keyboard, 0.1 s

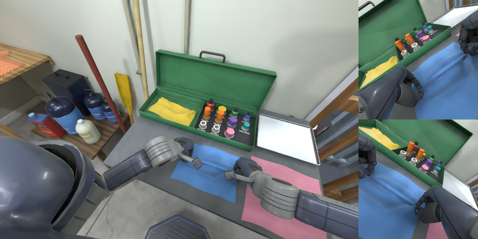R 212 573 201, -16 99 3, 29 1 96, 0, tips 16 49 121, 15 64 124, 6 45 63, -10 43 56, -22 42 51. L 37 575 273, 14 99 -8, -46 -1 -89, 0, tips 16 -39 122, 18 -54 123, 6 -44 63, -10 -43 57, -22 -41 52. Base. Head 22 50. Camera 588, 0 77 64, 100 0 0

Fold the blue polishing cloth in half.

-
